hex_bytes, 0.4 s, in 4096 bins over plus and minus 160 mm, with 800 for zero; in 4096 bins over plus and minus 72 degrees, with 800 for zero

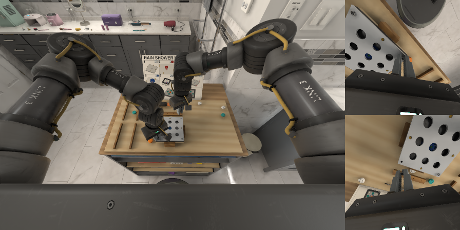R 42 526 401, 0 100 1, -84 0 -54, 8. L -80 557 254, 0 100 1, -84 0 -54, 8. Base. Head 0 54. Camera 648, 0 81 58, 100 0 0

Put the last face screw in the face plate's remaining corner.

8AE80788B8017FB800FFF800800800800800800FFF800800800800800
